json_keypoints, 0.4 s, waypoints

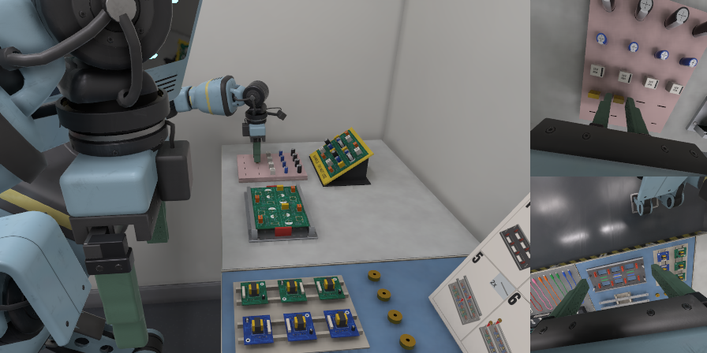R 317 -385 347, 0 0 -100, 0 100 0, 110. L 479 508 38, 1 0 -100, 0 -100 0, 25. Base. Camera 392 -643 570, 9 88 -47, 100 -10 1
{"right": {"points": [317.1, -384.6, 467.0, 317.3, -449.7, 347.0, 317.3, -319.7, 347.0]}, "left": {"points": [478.0, 508.5, 157.8, 479.1, 485.6, 37.9, 478.9, 530.4, 37.7]}, "base": [0.0, 0.0, 0.000]}

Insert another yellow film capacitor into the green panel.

{"left": {"points": [478.2, 508.4, 155.5, 479.2, 493.1, 35.6, 479.1, 522.6, 35.5]}, "base": [-0.1, 0.0, 0.000]}
